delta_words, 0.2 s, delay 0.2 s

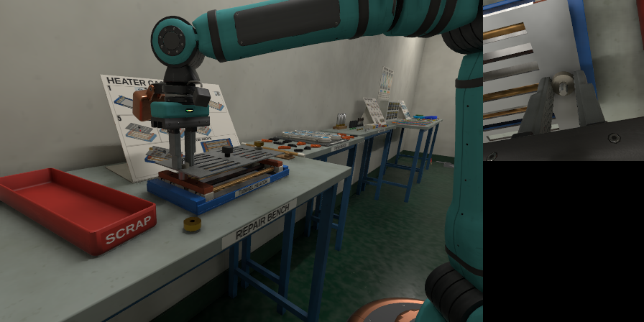R -118 133 492, 0 100 0, -63 0 -78, 23. Camera 217, 1 25 97, 100 -3 0

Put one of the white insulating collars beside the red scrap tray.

R up 34 near 1 close 22
